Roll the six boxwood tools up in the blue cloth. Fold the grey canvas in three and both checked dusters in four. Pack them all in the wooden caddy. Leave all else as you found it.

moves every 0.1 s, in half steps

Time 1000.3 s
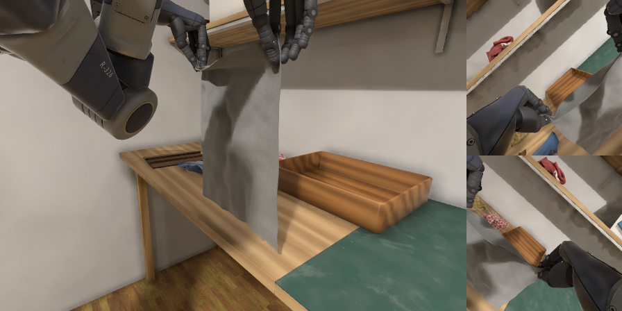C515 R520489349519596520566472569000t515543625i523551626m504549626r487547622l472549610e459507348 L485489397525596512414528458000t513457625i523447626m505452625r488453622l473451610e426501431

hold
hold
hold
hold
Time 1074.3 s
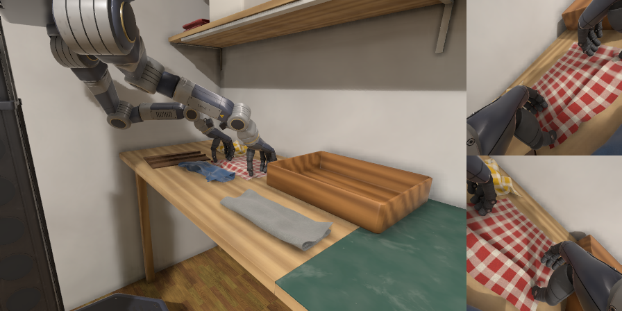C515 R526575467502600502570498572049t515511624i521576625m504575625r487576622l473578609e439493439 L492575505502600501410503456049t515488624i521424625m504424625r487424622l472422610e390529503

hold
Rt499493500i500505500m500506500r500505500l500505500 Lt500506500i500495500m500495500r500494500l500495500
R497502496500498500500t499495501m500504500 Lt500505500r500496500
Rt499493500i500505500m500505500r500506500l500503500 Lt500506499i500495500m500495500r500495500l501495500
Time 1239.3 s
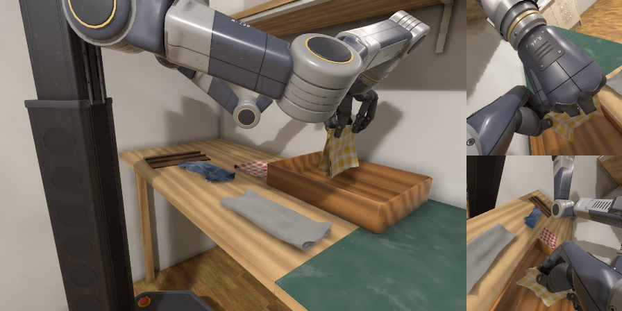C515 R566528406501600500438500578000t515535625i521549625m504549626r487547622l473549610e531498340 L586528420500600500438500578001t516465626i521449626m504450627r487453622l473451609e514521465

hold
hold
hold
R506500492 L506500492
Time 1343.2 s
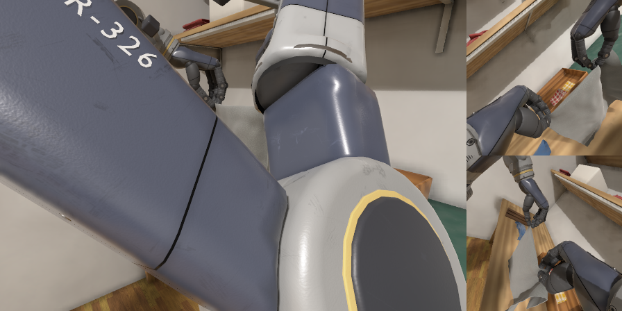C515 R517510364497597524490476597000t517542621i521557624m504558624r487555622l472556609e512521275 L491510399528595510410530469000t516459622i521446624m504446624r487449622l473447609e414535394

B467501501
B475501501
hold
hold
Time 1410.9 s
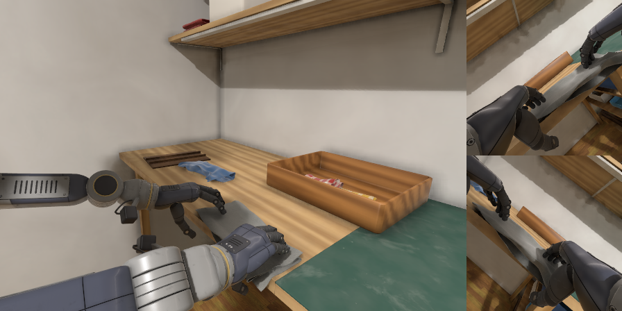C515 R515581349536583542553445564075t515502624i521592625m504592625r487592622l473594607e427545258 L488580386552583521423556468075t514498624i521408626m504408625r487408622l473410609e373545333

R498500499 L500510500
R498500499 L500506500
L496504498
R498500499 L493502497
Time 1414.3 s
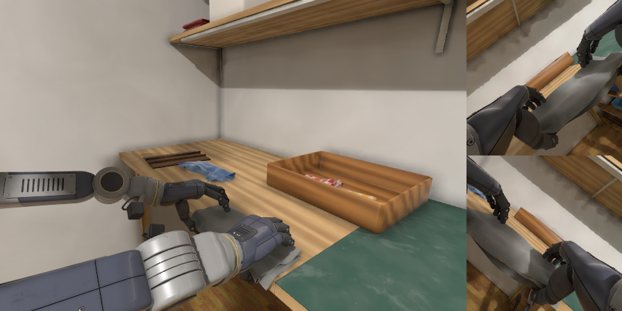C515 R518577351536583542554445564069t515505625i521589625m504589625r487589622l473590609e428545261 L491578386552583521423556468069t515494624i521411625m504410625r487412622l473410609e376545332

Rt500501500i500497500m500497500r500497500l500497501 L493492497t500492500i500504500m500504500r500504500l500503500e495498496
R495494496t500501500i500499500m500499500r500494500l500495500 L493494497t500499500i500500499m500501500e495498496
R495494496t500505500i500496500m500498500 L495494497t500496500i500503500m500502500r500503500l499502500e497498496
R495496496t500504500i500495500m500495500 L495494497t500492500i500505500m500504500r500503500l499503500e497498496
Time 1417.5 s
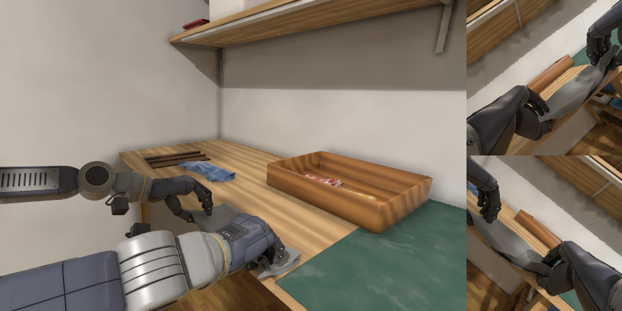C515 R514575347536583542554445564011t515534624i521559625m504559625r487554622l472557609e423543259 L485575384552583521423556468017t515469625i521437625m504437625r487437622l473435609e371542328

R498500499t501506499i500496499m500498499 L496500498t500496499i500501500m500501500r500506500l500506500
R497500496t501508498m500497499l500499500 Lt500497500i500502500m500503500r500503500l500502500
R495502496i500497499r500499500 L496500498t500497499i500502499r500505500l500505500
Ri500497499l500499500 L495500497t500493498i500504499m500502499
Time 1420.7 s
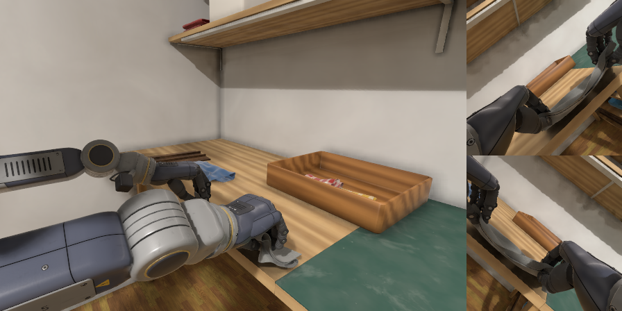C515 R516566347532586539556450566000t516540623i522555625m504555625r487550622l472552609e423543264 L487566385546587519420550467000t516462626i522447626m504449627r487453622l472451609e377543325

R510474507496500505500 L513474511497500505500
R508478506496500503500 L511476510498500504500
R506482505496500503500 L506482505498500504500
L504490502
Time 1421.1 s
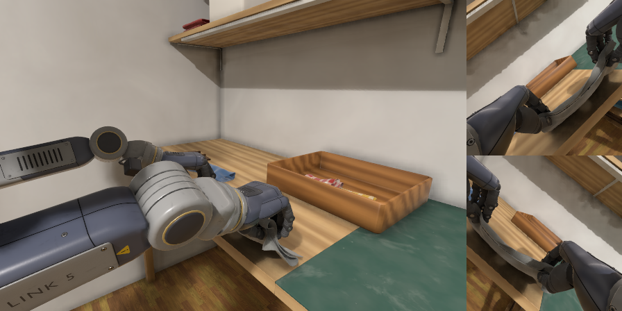C515 R518562349530588536557453567000t516540623i522555625m504555625r487550622l472552609e428546267 L489562387543588518418547467000t516462626i522447626m504449627r487453622l472451609e381545329

R500496500
R498498499
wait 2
R500498500 L498498499
R504488502501500498500 L504488502501500498500
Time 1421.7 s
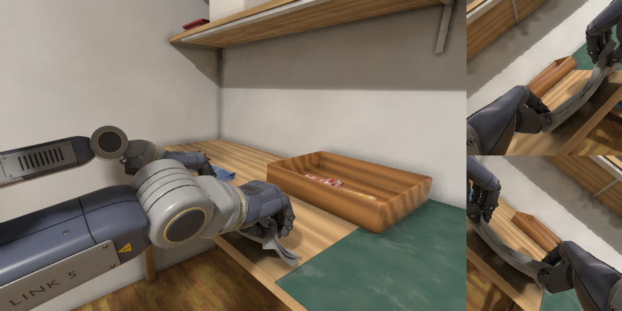C515 R518562349530588536557453567000t516540623i522555625m504555625r487550622l472552609e428546267 L489562387543588518418547467000t516462626i522447626m504449627r487453622l472451609e382545330

R508478506504500497500 L510478507502500496500
R514470509504500497500 L514472511502500496500e515510520
R516466512504500497500 L516466512503500495500
R518464513504500495500 L518464513503500495500
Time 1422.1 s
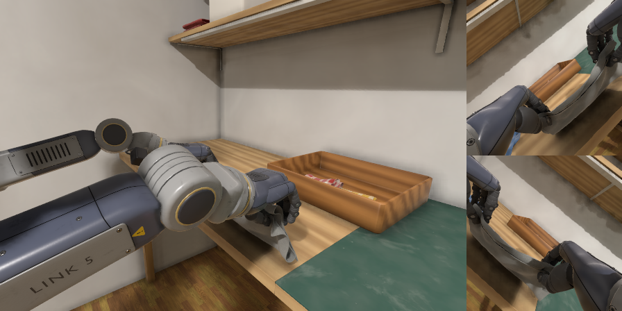C515 R520557351531587538556451567000t516540623i522555625m504555625r487550622l472552609e434548267 L492557389545587519419549467000t516462626i522447626m504449627r487453622l472451609e384547334

R518464513504498495500 L520462514503500495500
R518464513504500495500 L520464514501500494500
R520464514506500496500 L522464515502500492500
R522466515506500496500 L522464515503500493500
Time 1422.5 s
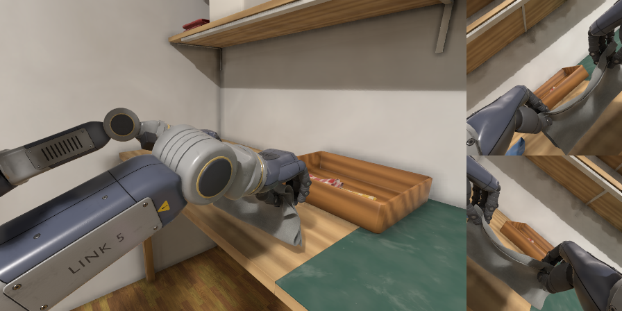C515 R525548354534585541554447565000t516540623i522555625m504555625r487550622l472552609e443550267 L497548393550584520422554468000t516462626i522447626m504449627r487453622l472451609e386550345

R523466516505500494500 L523464516503500493500
R523466518505500494500 L523464518503500495500
R524468519506500496500 L524464519503500495500
R525470517506500496500 L524466519503500493500
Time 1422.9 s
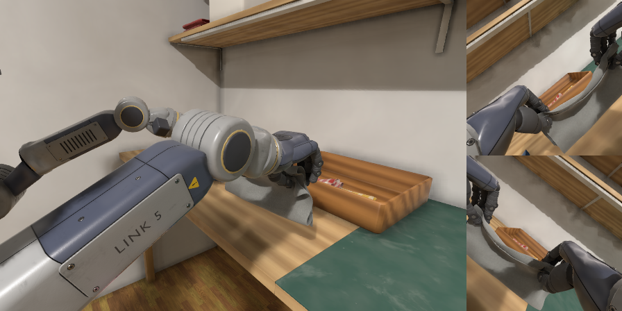C515 R531541359537582544553442562000t516540623i522555625m504555625r487550622l472552609e454551267 L503540397553582522424558469000t516462626i522447626m504449627r487453622l472451609e389550361

R525472517504500495500 L525468517502500492500
R527472518504500495500 L527470518501500494500
R529474518504500495500 L528470520503500495500
R530474521504500495500e557490501 L530472521503500495500
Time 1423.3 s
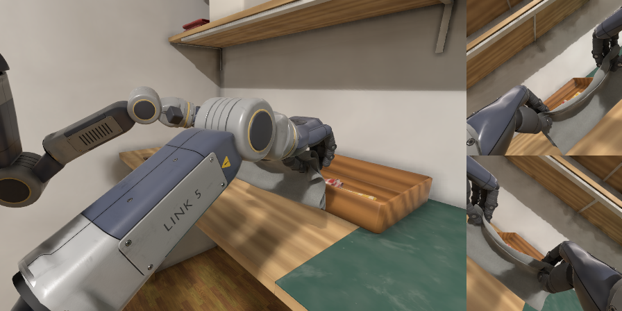C515 R538535363540579547551439560000t516540623i522555625m504555625r487550622l472552609e466550268 L509534402557579523427561470000t516462626i522447626m504449627r487453622l472451609e393548374

R530476521504500495500 L528474520503500495500
R526480515504500497500 L523478516503500495500
R517486511504500497500 L516482512
R508492506 L508490506501500498500
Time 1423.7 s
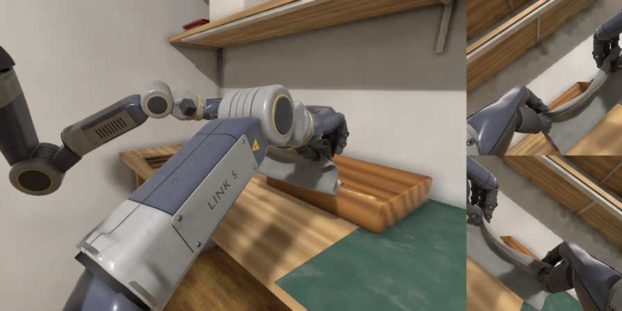C515 R544531367541577549549436559000t516540623i522555625m504555625r487550622l472552609e475548268 L515529406559577524429564471000t516462626i522447626m504449627r487453622l472451609e398545382

hold
hold
hold
hold
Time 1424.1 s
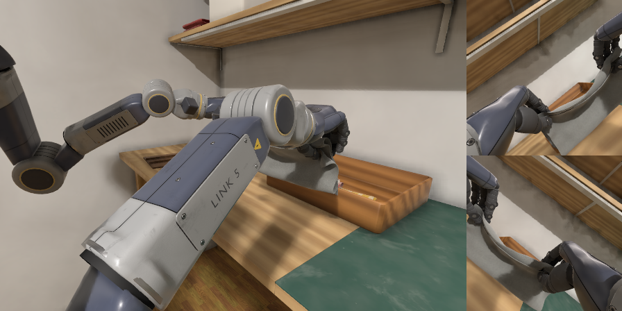C515 R544531367542576549549436559000t516540623i522555625m504555625r487550622l472552609e475547268 L516529406560577524429564471000t516462626i522447626m504449627r487453622l472451609e398545382

hold
R499500497
hold
hold
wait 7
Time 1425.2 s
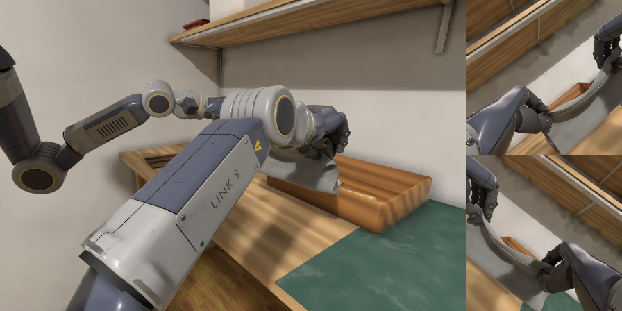C515 R544531367542576549549436559000t516540623i522555625m504555625r487550622l472552609e475547268 L516529406560577524429564471000t516462626i522447626m504449627r487453622l472451609e398545382

B505500500
B516500500
B528500500
R505504504499500502500 B538499500
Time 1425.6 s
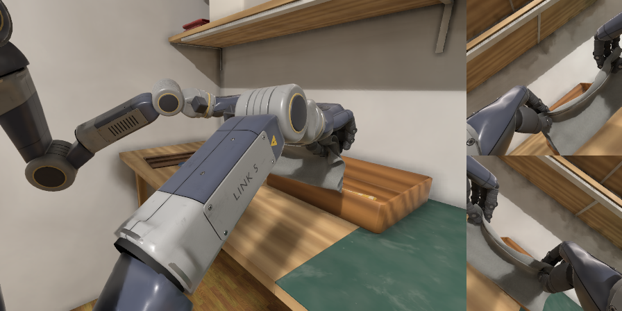C515 R550530372542576549549435558000t516540623i522555625m504555625r487550622l472552609e480547272 L522528411560576524429565471000t516462626i522447626m504449627r487453622l472451609e403545386

B546499500
B550499499
B550500499
B546500500
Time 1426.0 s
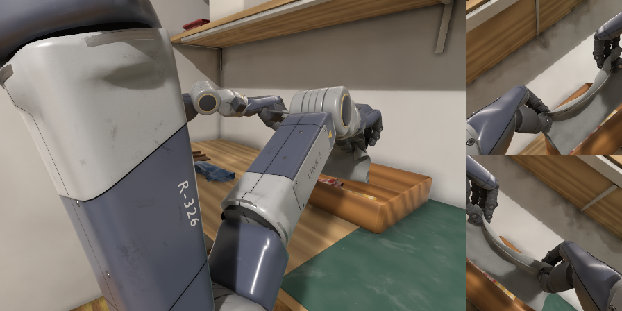C515 R569531385541577549550436559000t516540623i522555625m504555625r487550622l472552609e498547284 L541529424559577524429564471000t516462626i522447626m504449627r487453622l472451609e421545398

B538499500
B528499500
B517500500
hold
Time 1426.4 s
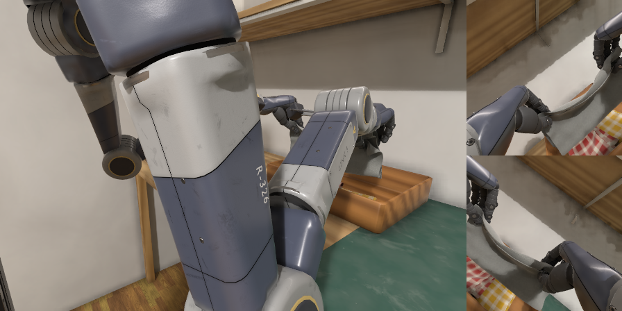C515 R578531391541577549550436559000t516540623i522555625m504555625r487550622l472552609e508548292 L550529430559577524429564471000t516462626i522447626m504449627r487453622l472451609e431545406

hold
hold
hold
hold
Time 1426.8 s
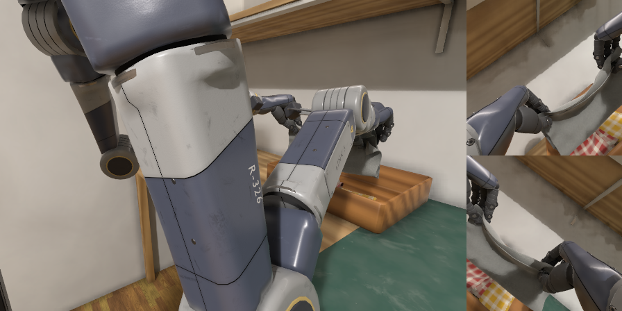C515 R577531390541577549549436559000t516540623i522555625m504555625r487550622l472552609e508547292 L549529429560577524429564471000t516462626i522447626m504449627r487453622l472451609e431545406

hold
hold
hold
hold
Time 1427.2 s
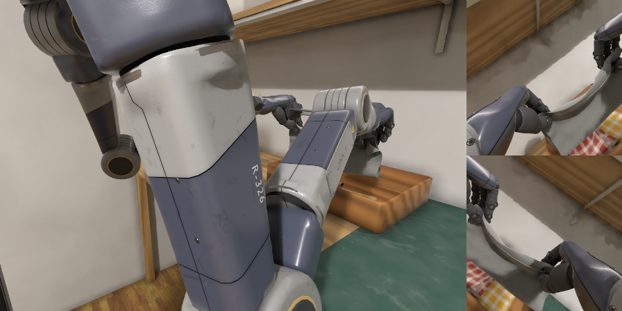C515 R577531391541577549549436559000t516540623i522555625m504555625r487550622l472552609e508547292 L549529430560577524429564471000t516462626i522447626m504449627r487453622l472451609e432545406

hold
hold
R514500511 L514500511
R531502524 L531500524
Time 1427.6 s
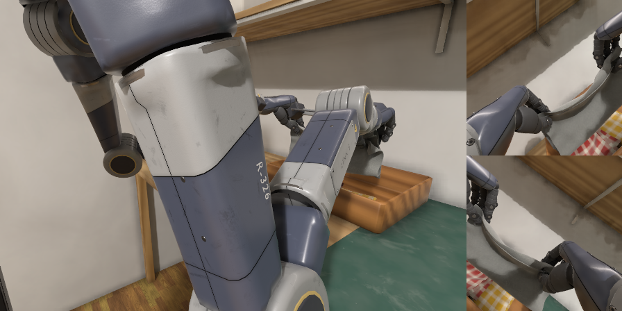C515 R579531392541577549549436559000t516540623i522555625m504555625r487550622l472552609e510547292 L551529431559577524429564471000t516462626i522447626m504449627r487453622l472451609e432545407

R542504534499500502500 L543500534499500502500
R548504539 L551500538
R553504541 L553500541
R557504543498500499500 L556500545500500500500
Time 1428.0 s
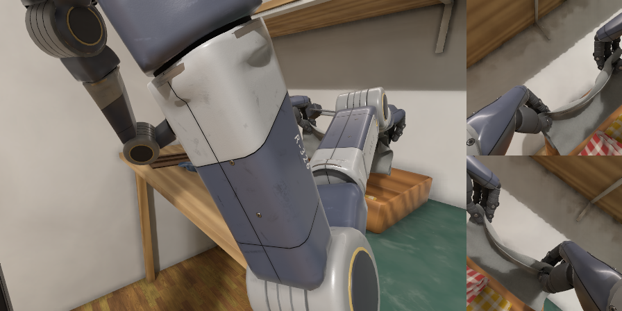C515 R589532400541578549550437559000t516540623i522555625m504555625r487550622l472552609e522542297 L561530439559578524428563471000t516462626i522447626m504449627r487453622l472451609e441539416

R557504543 L556500545499500502500
R555506542499500502500 L555500542
R551506538 L552502539500500500500e543460530
R546506533500500500500 L547502536500500500500e541460526
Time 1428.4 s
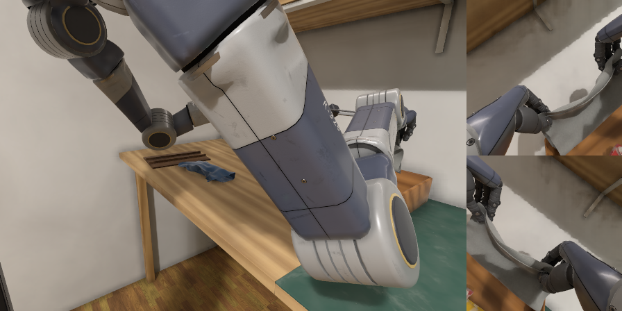C515 R603534411540579547551438560000t516540623i522555625m504555625r487550622l472552609e533534304 L575531450557579523427562470000t516462626i522447626m504449627r487453622l472451609e451530424

R539510530 L541504531500500500500e536466517
R532514525500500500500 L534508526499500502500
R530520521499500502500 L532514522
R530524521497500501500 L532520522
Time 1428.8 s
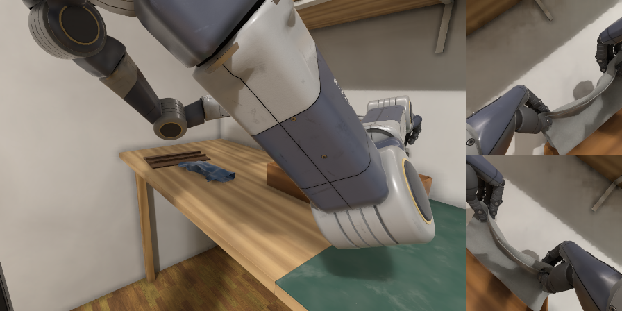C515 R611538417539580547551439561000t516540623i522555625m504555625r487550622l472552609e538528309 L584534456556580522426561470000t516462626i522447626m504449627r487453622l472451609e458523427

R528528520 L530526521500500500500
R526530519 L527526522499500502500
R523532518499500502500 L524528519
R520530514 L522526515
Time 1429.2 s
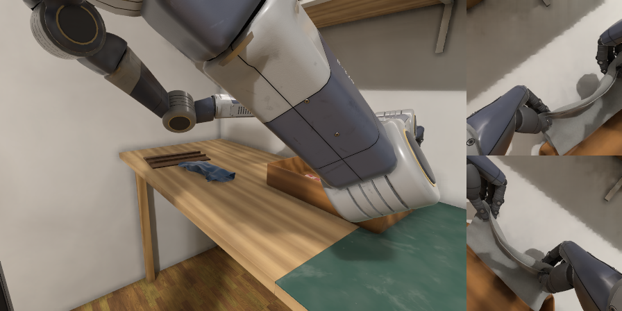C515 R617546421538580546552441562000t516540623i522555625m504555625r487550622l472552609e542523315 L590540461555580522426560470000t516462626i522447626m504449627r487453622l472451609e464518427

R515526510498502499500 L516524512499500502500
R510522507 L513522511
R505520504499500502500 L511520505
R504520502 L507518503499500502500
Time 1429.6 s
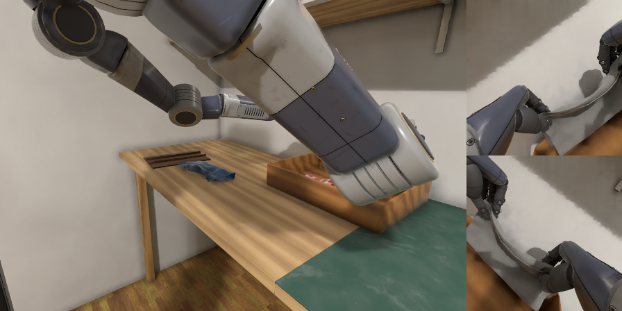C515 R620551423537581545552442562000t516540623i522555625m504555625r487550622l472552609e543519318 L594545463555581521425559470000t516462626i522447626m504449627r487453622l472451609e469514426

R502518501 L505518503
R499516502497500501500 L505514504
R499512502 L502512501
R498508499 L500508500502498501500
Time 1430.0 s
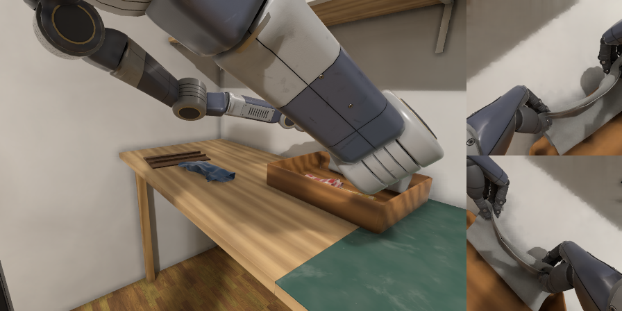C515 R621555423537582544553443563000t516540623i522555625m504555625r487550622l472552609e545516320 L595549464554582521424558470000t516462626i522447626m504449627r487453622l472451609e473510426

R496504498
hold
hold
hold
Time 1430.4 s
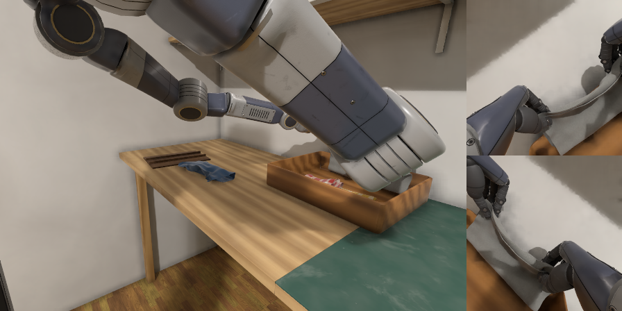C515 R621555424537582544553443563000t516540623i522555625m504555625r487550622l472552609e545515321 L595549465553582522424558469000t516462626i522447626m504449627r487453622l472451609e473510425

hold
hold
R490496497
hold
hold
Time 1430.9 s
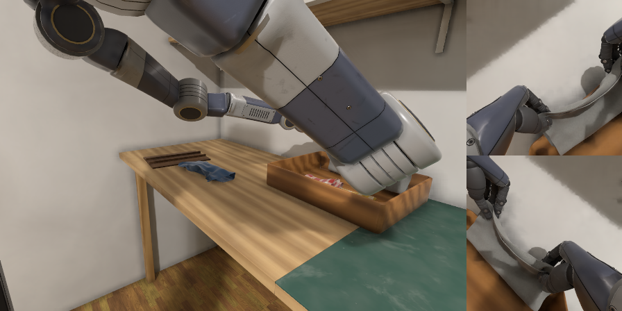C515 R620555423537582544553443563000t516540623i522555625m504555625r487550622l472552609e544517320 L595549465553582522424558469000t516462626i522447626m504449627r487453622l472451609e473510425

R495496497
hold
hold
hold
hold
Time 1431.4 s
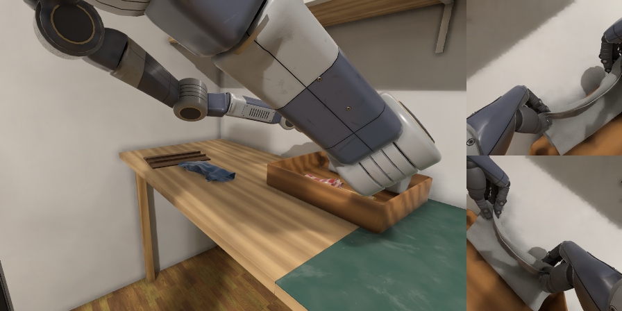C515 R620555423537582544553443563000t516540623i522555625m504555625r487550622l472552609e544517320 L595549465553582522424558469000t516462626i522447626m504449627r487453622l472451609e473510425

R496504500 L495502496
R497508501 L495508496
R499510502 L496510494
R498510499 L496508494
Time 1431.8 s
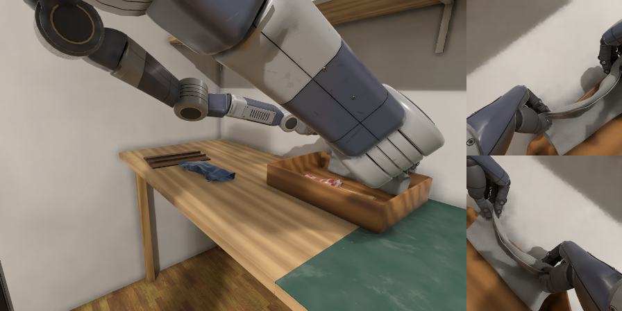C515 R621557424537582544553443563000t516540623i522555625m504555625r487550622l472552609e545515322 L595551464553582522424558469000t516462626i522447626m504449627r487453622l472451609e474510424

R493506497 L492508494499500502500
R487504494 L489504490
R478504490499500502500 L483504485499502502500
R477500484 L478502485
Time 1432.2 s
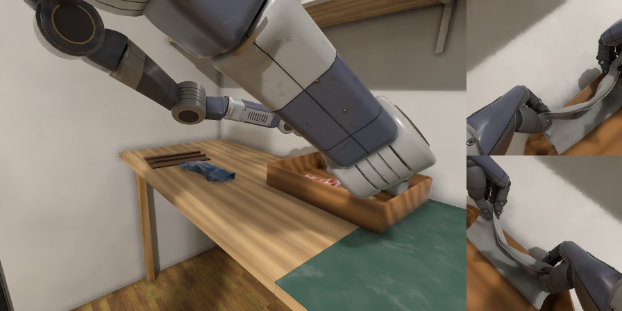C515 R619559423536582544553443563000t516540623i522555625m504555625r487550622l472552609e543518321 L594553463552582521423557469000t516462626i522447626m504449627r487453622l472451609e472512425

R477500482497500501500 L478502485499500502500
R480500486497500501500 L481502484
R482502487496500503500 L481506484498500504500
R482504487496500505500 L480508486497500505500
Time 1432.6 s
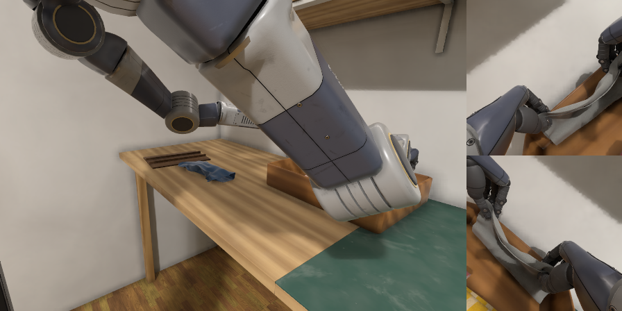C515 R615560420535584542554446564000t516540623i522555625m504555625r487550622l472552609e539524317 L589555460551584520422554469000t516462626i522447626m504449627r487453622l472451609e468518424

R483504489496500505500 L482508487497500505500
R483506489494500504500 L483508485497500507500
R483506489493500505500 L481512484497500507500
R484506488493500505500 L480514486498500508500
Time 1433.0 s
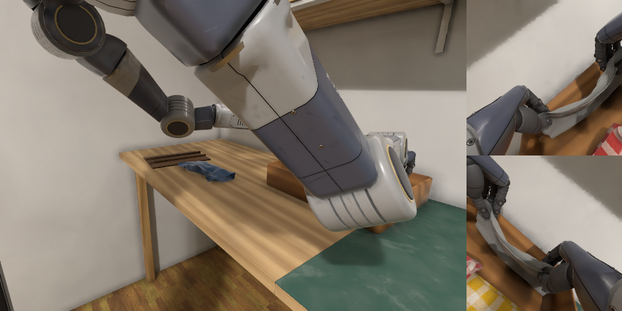C515 R612562417532587538556451567000t516540623i522555625m504555625r487550622l472552609e538527315 L586558457546587518420550467000t516462626i522447626m504449627r487453622l472451609e464521424

R484508488493500505500 L482514487497500510500
R484510488492500507500 L483516485495500511500e498506495
R483510489491500509500 L481518484495500511500
R483510489491500509500m500497499 L483516485495500511500
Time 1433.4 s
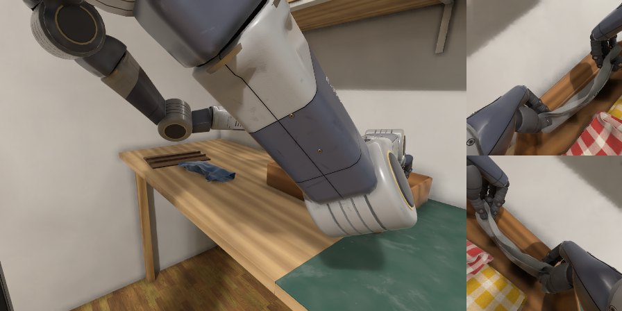C515 R608564415527591532559458569000t516540623i522555625m504555625r487550622l472552609e537528314 L582562454539591516416542466000t516462626i522447626m504449627r487453622l472451609e463524423

R485508490493500505500 L484514488497500510500
R487506494494500504500 L487512489498500508500
R493504497 L492506494
hold
hold
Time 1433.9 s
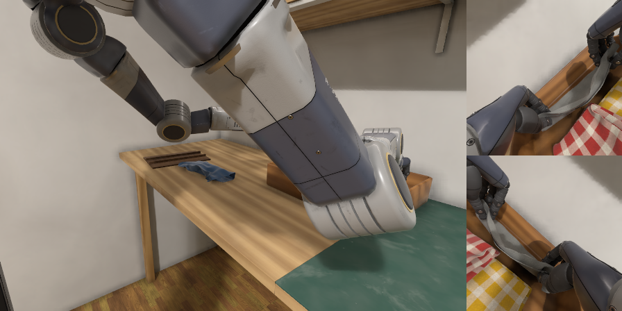C515 R607566414524593529560462571000t516540623i522555625m504554625r487550622l472552609e537528314 L580564453535593514414537465000t516462626i522447626m504449627r487453622l472451609e462524423

L498498499
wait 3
R501498498
L496496498
hold
hold
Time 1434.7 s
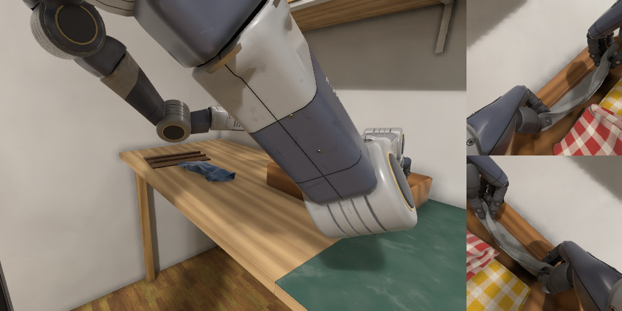C515 R607566414524593529560462571000t516540623i522555625m504554625r487550622l472552609e537528314 L579564453535593514414537465000t516462626i522447626m504449627r487453622l472451609e462524423

hold
R495500497499500502500 L495502496499500502500
R493504497496500503500 L492508494498500504500
R492506494496500503500 L489510490498500504500
R492506494496500505500 L487510489498500504500
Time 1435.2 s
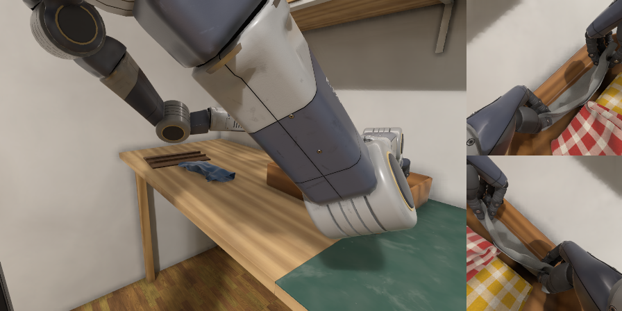C515 R606567413523593527560464571000t516540623i522555625m504554625r487550622l472552609e537528314 L578565452533594513413535465000t516462626i522447626m504449627r487453622l472451609e461525423

R492506494 L486510491497500505500
R493504497496500503500 L488510492
R493506497 L490510493498500504500
R495504497497500501500 L492508494
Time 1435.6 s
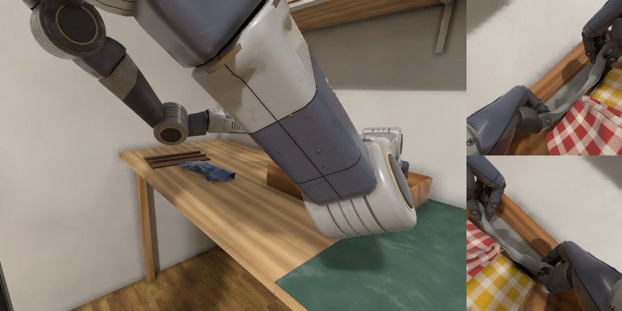C515 R605569412521595525561468572000t516540623i522555625m504554625r487550622l472552609e537528314 L576568450530595512412532464000t516462626i522447626m504449627r487453622l472451609e460526422

R495504497 L494504495
R496502498 L494502495499500502500
L495500496
hold
